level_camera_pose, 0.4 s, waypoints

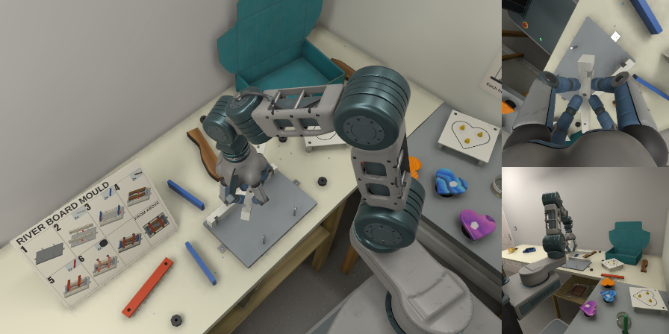R -10 911 538, 16 99 -2, -59 11 80, 26, tips 0 -23 155, 23 0 155, 0 22 155, -21 0 154. Base. Camera 1049, -1 83 56, 100 1 0
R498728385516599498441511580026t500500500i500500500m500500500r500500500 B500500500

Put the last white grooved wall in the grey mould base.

R502733374525597496480509598011t501525486i458497467m503465474r529496483
